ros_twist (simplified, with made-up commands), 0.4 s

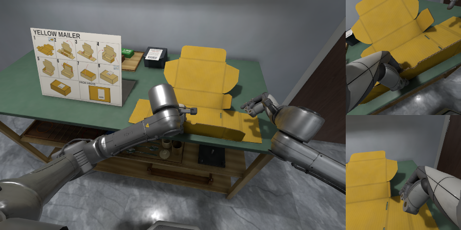R 600 -215 90, 36 54 -76, 88 -46 10, 0, tips 22 47 87, 19 52 134, 6 47 80, -11 43 71. L 522 20 17, -22 -16 -96, -98 9 20, 0, tips 17 -39 134, 24 -52 135, 6 -53 132, -11 -53 130. Base. Camera 130 9 562, 64 8 -76, 12 -99 0

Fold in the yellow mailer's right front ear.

right_twist: {linear: {x: -0.219, y: -0.051, z: -0.014}, angular: {x: -0.31, y: -0.25, z: 0.13}}
right_gripper: {position: 0.000}
right_thumb: {thumb_x: 0.000, thumb_y: 0.000, thumb_z: 0.000}
right_index: {index_x: 0.000, index_y: 0.001, index_z: 0.000}
right_middle: {middle_x: 0.000, middle_y: 0.000, middle_z: 0.000}
right_ring: {ring_x: 0.000, ring_y: 0.000, ring_z: 0.000}
left_twist: {linear: {x: 0.001, y: -0.002, z: 0.000}, angular: {x: 0.02, y: -0.01, z: 0.01}}
left_gripper: {position: 0.000}
left_thumb: {thumb_x: 0.000, thumb_y: 0.000, thumb_z: 0.000}
left_index: {index_x: 0.000, index_y: 0.000, index_z: 0.000}
left_middle: {middle_x: 0.000, middle_y: 0.000, middle_z: 0.000}
left_ring: {ring_x: 0.000, ring_y: 0.000, ring_z: 0.000}
cmd_vel: {linear: {x: 0.000, y: 0.000}, angular: {z: 0.000}}
